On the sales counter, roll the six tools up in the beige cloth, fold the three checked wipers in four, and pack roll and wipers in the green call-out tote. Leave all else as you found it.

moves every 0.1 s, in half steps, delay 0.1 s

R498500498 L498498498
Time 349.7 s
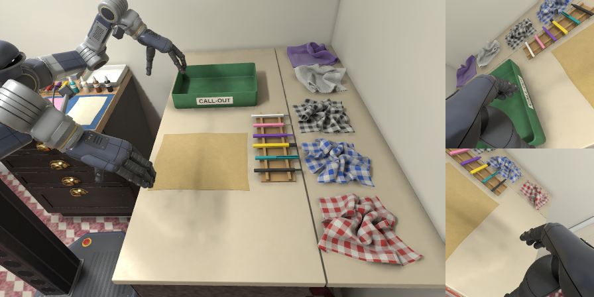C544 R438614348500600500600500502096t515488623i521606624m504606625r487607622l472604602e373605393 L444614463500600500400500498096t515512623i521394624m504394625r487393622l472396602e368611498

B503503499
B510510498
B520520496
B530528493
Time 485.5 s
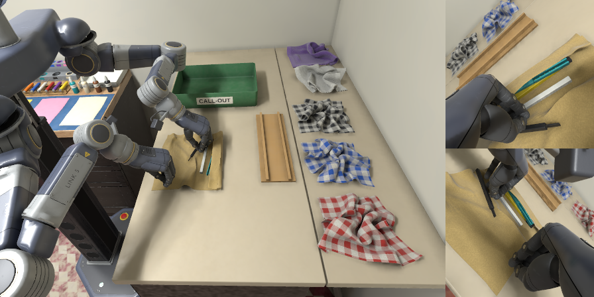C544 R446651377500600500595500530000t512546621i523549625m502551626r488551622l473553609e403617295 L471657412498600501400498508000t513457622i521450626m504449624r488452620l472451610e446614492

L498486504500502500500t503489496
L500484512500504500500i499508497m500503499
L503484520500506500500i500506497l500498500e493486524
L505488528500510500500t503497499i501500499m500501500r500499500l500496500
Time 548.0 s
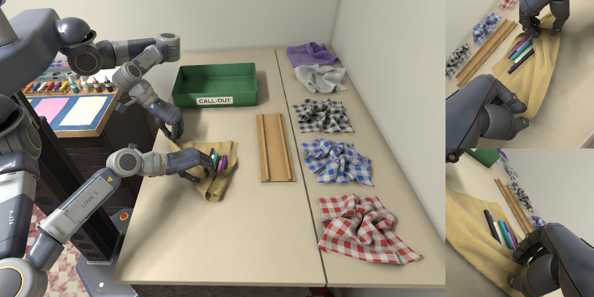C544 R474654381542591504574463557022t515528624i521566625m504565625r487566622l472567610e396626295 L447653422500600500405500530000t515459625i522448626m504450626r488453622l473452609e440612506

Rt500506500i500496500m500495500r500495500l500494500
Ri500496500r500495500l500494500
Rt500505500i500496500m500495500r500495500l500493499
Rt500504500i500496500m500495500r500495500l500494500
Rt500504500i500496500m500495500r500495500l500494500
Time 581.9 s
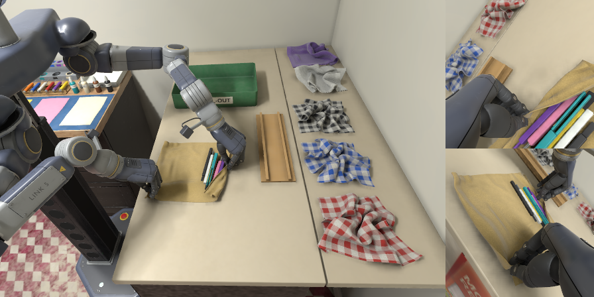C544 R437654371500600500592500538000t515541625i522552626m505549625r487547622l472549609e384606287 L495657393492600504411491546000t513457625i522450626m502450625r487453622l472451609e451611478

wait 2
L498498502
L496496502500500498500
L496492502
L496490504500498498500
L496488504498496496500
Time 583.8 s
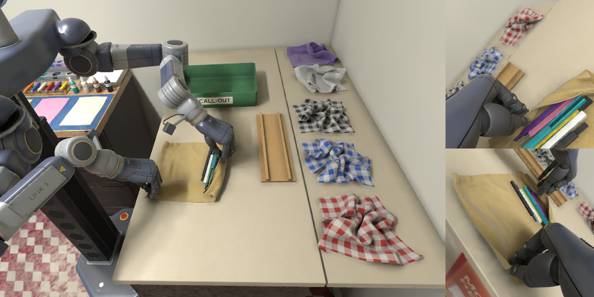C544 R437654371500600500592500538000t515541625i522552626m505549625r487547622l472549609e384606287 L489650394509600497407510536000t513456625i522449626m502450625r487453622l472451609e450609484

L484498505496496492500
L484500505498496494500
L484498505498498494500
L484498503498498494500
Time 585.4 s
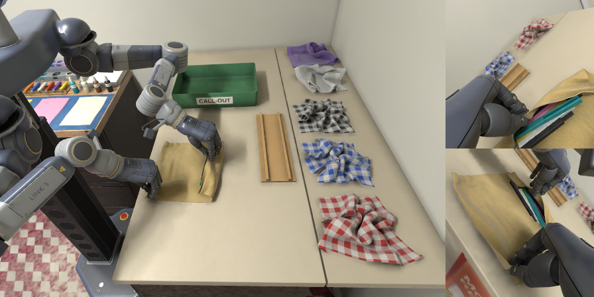C544 R437654371500600500592500538000t515541625i522552626m505549625r487547622l472549609e384606287 L481650395525597493408526528000t513456625i522449626m502450625r487453622l472451609e449612486

hold
hold
hold
hold
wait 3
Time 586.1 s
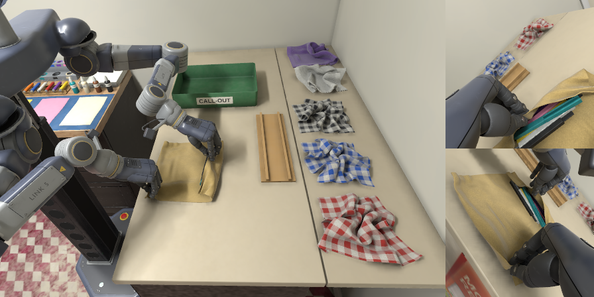C544 R437654371500600500592500538000t515541625i522552626m505549625r487547622l472549609e384606287 L481650395525597493408526528000t513456625i522449626m502450625r487453622l472451609e449612486

hold
hold
hold
hold
hold
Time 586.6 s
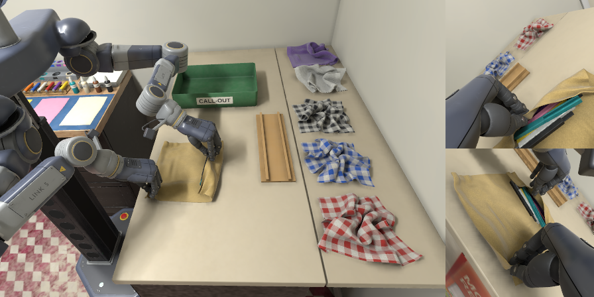C544 R437654371500600500592500538000t515541625i522552626m505549625r487547622l472549609e384606287 L481650395525597493408526528000t513456625i522449626m502450625r487453622l472451609e449612486

hold
hold
hold
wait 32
L496500502
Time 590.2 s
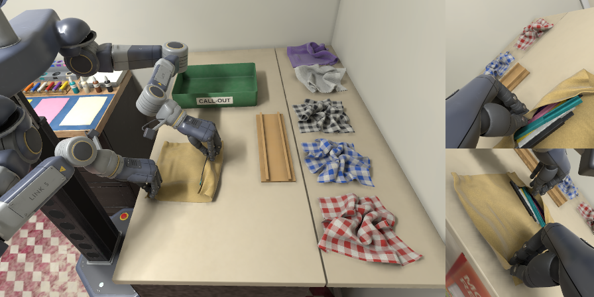C544 R437654371500600500592500538000t515541625i522552626m505549625r487547622l472549609e384606287 L481650395525597493408526528000t513456625i522449626m502450625r487453622l472451609e449612486

hold
L492500502498498498500
L490500502498498496500
L488500502498498494500
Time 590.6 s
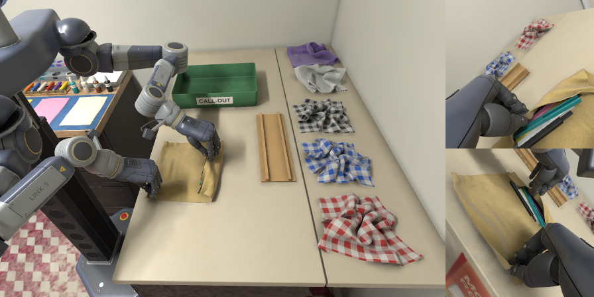C544 R437654371500600500592500538000t515541625i522552626m505549625r487547622l472549609e384606287 L480650395527596492408528527000t513456625i522449626m502450625r487453622l472451609e449613485

L488500502498498494500
L486502499498500494500
L486502499498498494500
L488502502498498494500
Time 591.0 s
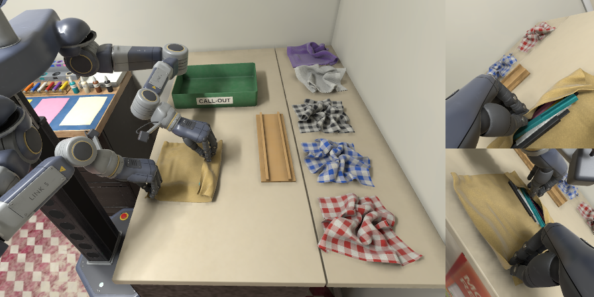C544 R437654371500600500592500538000t515541625i522552626m505549625r487547622l472549609e384606287 L478651395531595492409532526000t513456625i522449626m502450625r487453622l472451609e449614485

L488502502498500494500
L488504502498498494500
L488504502498498494500
L486504501498500496500
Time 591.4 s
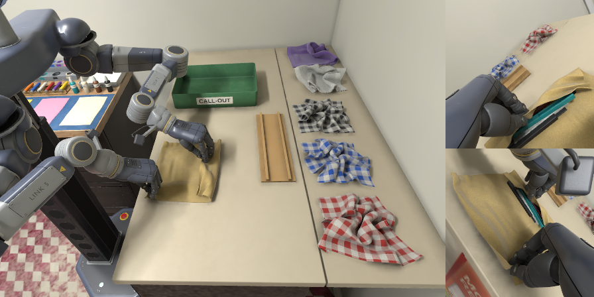C544 R437654371500600500592500538000t515541625i522552626m505549625r487547622l472549609e384606287 L476651395535593491410536524000t513456625i522449626m502450625r487453622l472451609e449615484

L488504502498498496500
L488504502498498494500
L488504502498500494500
L490504502498500496500
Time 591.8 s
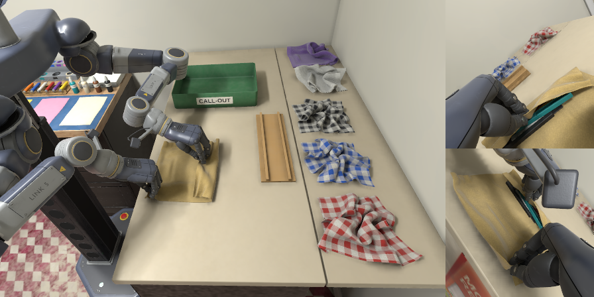C544 R437654371500600500592500538000t515541625i522552626m505549625r487547622l472549609e384606287 L474652395539592490411540523000t513456625i522449626m502450625r487453622l472451609e448617483

L492504502
L492502502500498498500e502496496
hold
L496500500500500498500
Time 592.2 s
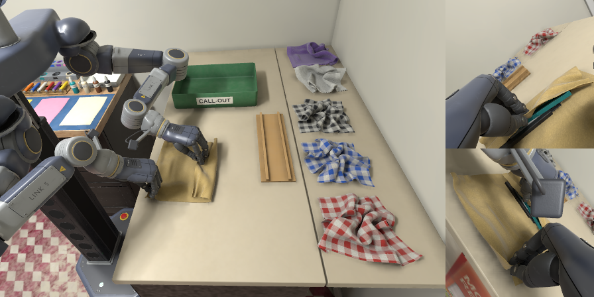C544 R437654371500600500592500538000t515541625i522552626m505549625r487547622l472549609e384606287 L472653395540591490412542522000t513456625i522449626m502450625r487453622l472451609e448618483

hold
hold
hold
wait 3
L498500502
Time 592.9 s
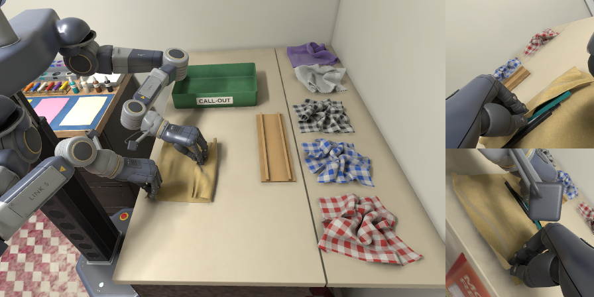C544 R437654371500600500592500538000t515541625i522552626m505549625r487547622l472549609e384606287 L472653395541591490412542523000t513456625i522449626m502450625r487453622l472451609e448617482

L498502502
L496504504
L496504504
hold
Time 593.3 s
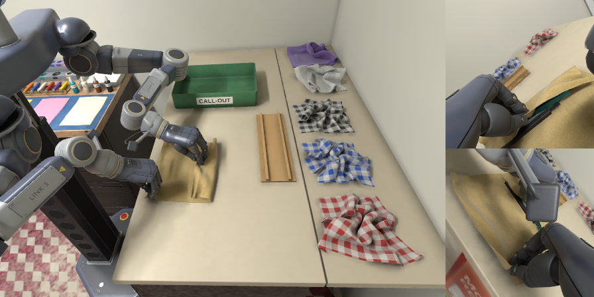C544 R437654371500600500592500538000t515541625i522552626m505549625r487547622l472549609e384606287 L472654395541591490412542523000t513456625i522449626m502450625r487453622l472451609e448618482

hold
hold
hold
L496502502t506469484i497519491m503507496r500497500l500497500
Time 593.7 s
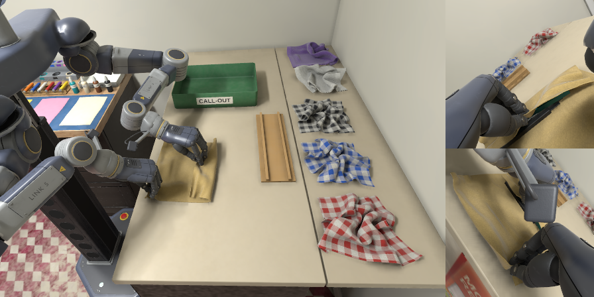C544 R437654371500600500592500538000t515541625i522552626m505549625r487547622l472549609e384606287 L472654395541591490412542523000t513456625i522449626m502450625r487453622l472451609e448618482

Lt503490494i498504497m502499498r500492500l500493500
L494502502t502509499i499492499m502490499r500488500l499486501
L494502502t502513500i499488500m501489499r501491500l500487500
L494502502t502515501i499489499m502490500r500491500
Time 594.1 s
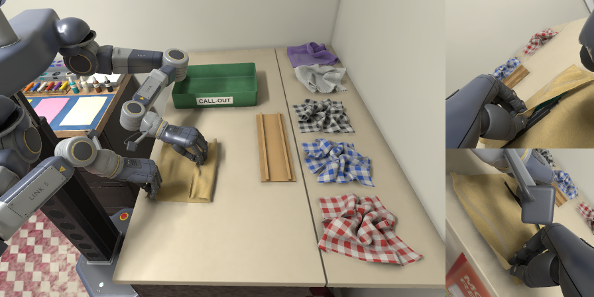C544 R437654371500600500592500538000t515541625i522552626m505549625r487547622l472549609e384606287 L471654395541591490412542523000t514458623i521444625m503444625r487444622l471442610e448618482

L494500504t501509501i500492500m501495501r500494500l501496499
L492498504t500503501i500499500
Li500501500m500501500
Lt500499500i500503500
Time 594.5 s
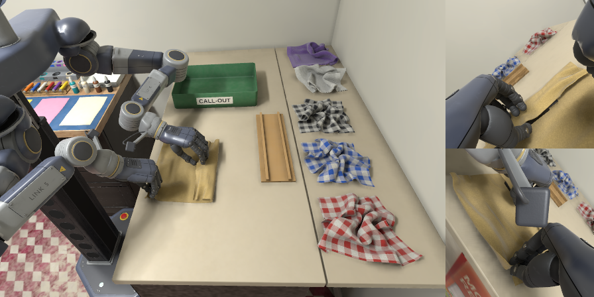C544 R437654371500600500592500538000t515541625i522552626m505549625r487547622l472549609e384606287 L470655395541591490412542523019t515470625i521435625m505437625r488437622l472435609e448619482

hold
L496494502
L494488502
L494482504
L494480504
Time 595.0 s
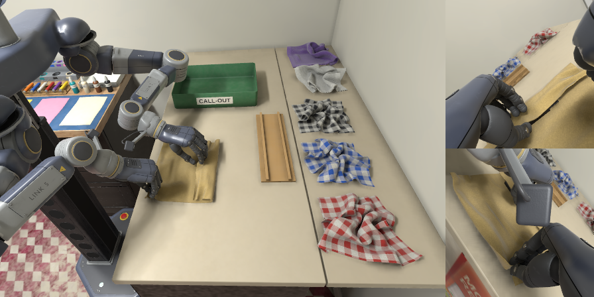C544 R437654371500600500592500538000t515541625i522552626m505549625r487547622l472549609e384606287 L469653395541591490412542523016t515469624i521438625m504437625r488437622l472435609e448618482

L494478506
L492478504e504488498
L492480506e504486500
L490482510500500504500
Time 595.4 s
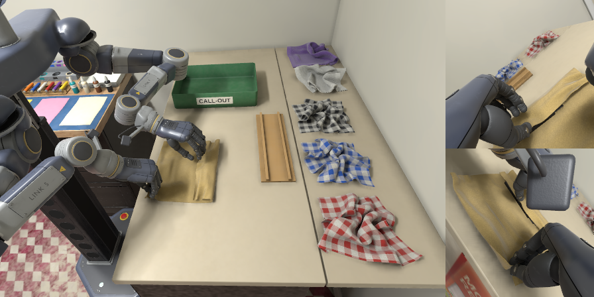C544 R437654371500600500592500538000t515541625i522552626m505549625r487547622l472549609e384606287 L468649396541591490412542523016t515469624i521438625m504437625r488437622l472435609e449616482

L487484518502502508500
L481488527503504514500
L477492537505502518500
L472494541507502522500
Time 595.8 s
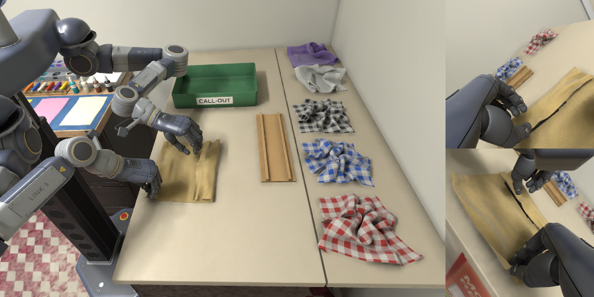C544 R437654371500600500592500538000t515541625i522552626m505549625r487547622l472549609e384606287 L465646399535593491410536524016t515469624i521438625m504437625r488437622l472435609e448615485

L472496541507504522500e490492540
L472496541505504522500
L474494539505504522500
L479496533505504518500
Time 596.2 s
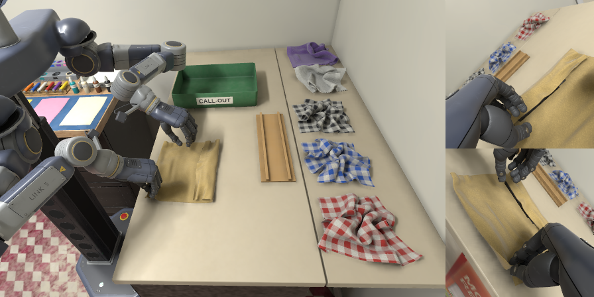C544 R437654371500600500592500538000t515541625i522552626m505549625r487547622l472549609e384606287 L459645408518598494406519528016t515469624i521438625m504437625r488437622l472435609e446614493

L485498523504502512500
L490498512502500506500
L496498504502500502500
L498500500
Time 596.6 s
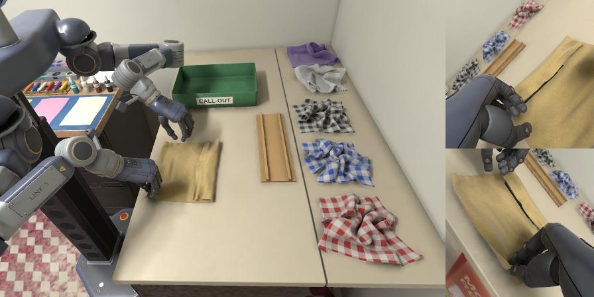C544 R437654371500600500592500538000t515541625i522552626m505549625r487547622l472549609e384606287 L455645414508600497405509530016t515469624i521438625m504437625r488437622l472435609e444614498

hold
hold
hold
L494500504t500507500i500493500m500493500r500493500l500493500
L490502504500500502500
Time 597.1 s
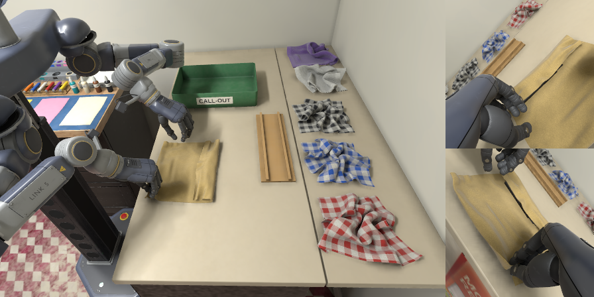C544 R437654371500600500592500538000t515541625i522552626m505549625r487547622l472549609e384606287 L455645413508600497405509530016t515469624i521438625m504437625r488437622l472435609e444614497

L484506505
L476508509500500502500
L472508511502500504500
L470508509502500504500e500500498
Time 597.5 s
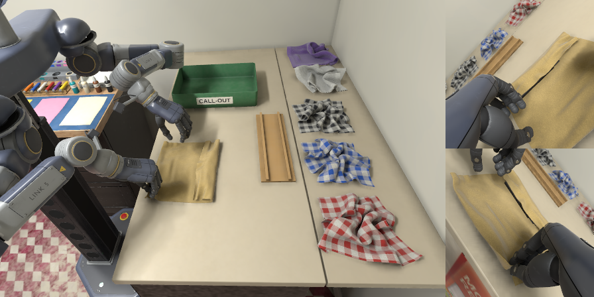C544 R437654371500600500592500538000t515541625i522552626m505549625r487547622l472549609e384606287 L452646415507600497405507530030t515476624i521431625m504430625r487430622l472429609e444616498

L470510509502498504500e502500500
L470510511502500504500
L472510509502500504500
L474510509
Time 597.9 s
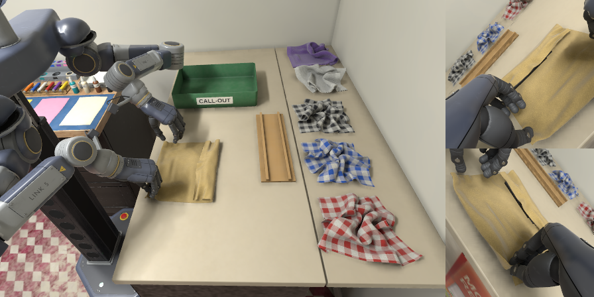C544 R437654371500600500592500538000t515541625i522552626m505549625r487547622l472549609e384606287 L445649417503600499405503530030t515476624i521431625m504430625r487430622l472429609e444617497

L480512507500500502500
L486514505500500502500
L492514502
L496514502
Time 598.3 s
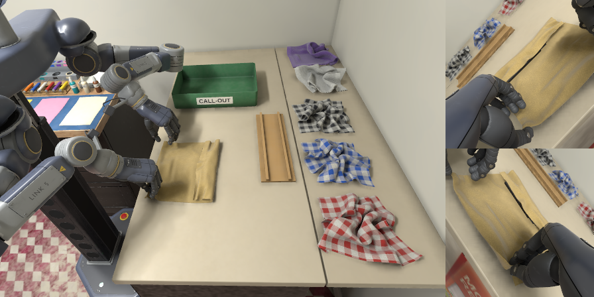C544 R437654371500600500592500538000t515541625i522552626m505549625r487547622l472549609e384606287 L441651418502600499405502530030t515476624i521431625m504430625r487430622l472429609e443618498

L498516502
L496516502
L496514500
L496512500
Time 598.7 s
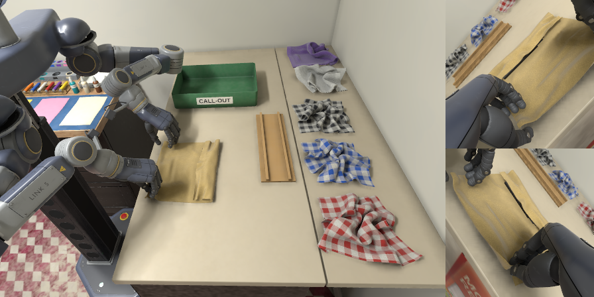C544 R437654371500600500592500538000t515541625i522552626m505549625r487547622l472549609e384606287 L441655418502600499405502530030t515476624i521431625m504430625r487430622l472429609e442620498

L498508502
L500506502
hold
hold
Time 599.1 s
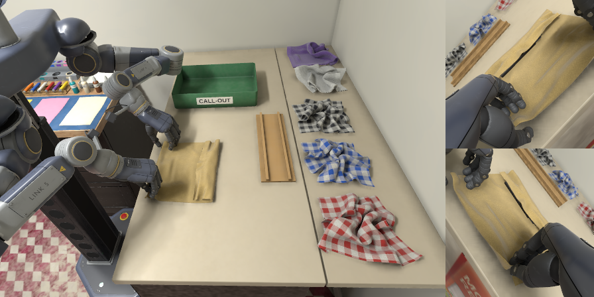C544 R437654371500600500592500538000t515541625i522552626m505549625r487547622l472549609e384606287 L441657418502600499405502530030t515476624i521431625m504430625r487430622l472429609e441621499

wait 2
L498502502
hold
L498502500
L498502500
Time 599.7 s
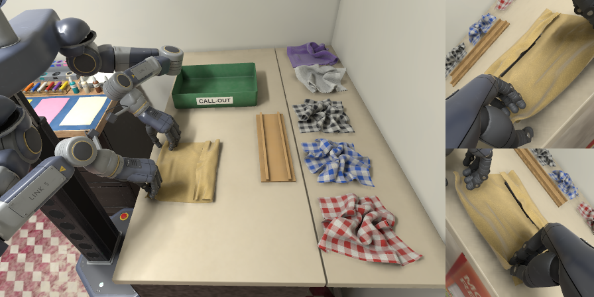C544 R437654371500600500592500538000t515541625i522552626m505549625r487547622l472549609e384606287 L441658418502600499405502530030t515476624i521431625m504430625r487430622l472429609e441621499

hold
L498504502
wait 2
R498500502 Lt500499500m500501500r500501500l500501500
Lt500495500i500504500m500505500r500505500l500505500
L500502500
L502502500i500505500m500505500r500505500l500505500
L504502500t500495500i500505500m500505500r500505500l500505500
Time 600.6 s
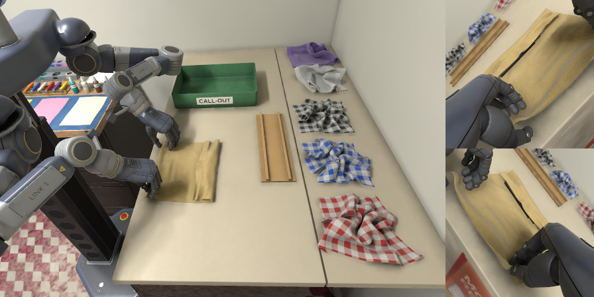C544 R437654371500600500592500538000t515541625i522552626m505549625r487547622l472549609e384606287 L441658418501600499405502530025t515474624i521434625m504434625r487434622l472432609e441622499

L504502500t500495500i500505500m500505500r500505500l500505500
L504502500i500505500m500505500r500505500l500505500
L504502500t500495500i500505500m500505500r500505500l500505500
L504502500t500494500i500505500m500505500r500505500l500505500
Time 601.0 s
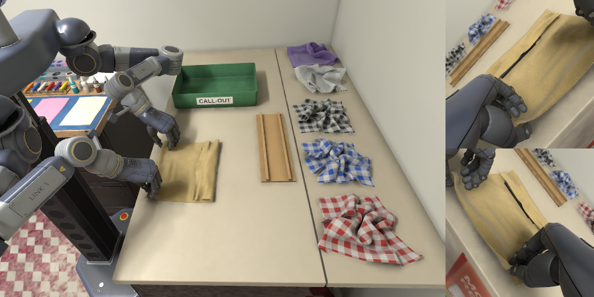C544 R437654371500600500592500538000t515541625i522552626m505549625r487547622l472549609e384606287 L442658418501600499405502530015t515470625i521440625m504440625r487440622l472439609e441621499

L504504500t500494500i500505500m500505500r500505500l500505500
L504504500t500493500i500505500m500505500r500505500l501505500
Lt500492499i500506500m500505500r500505500l501505500
Lt500492499i500506500m500505500r500505500l500505500
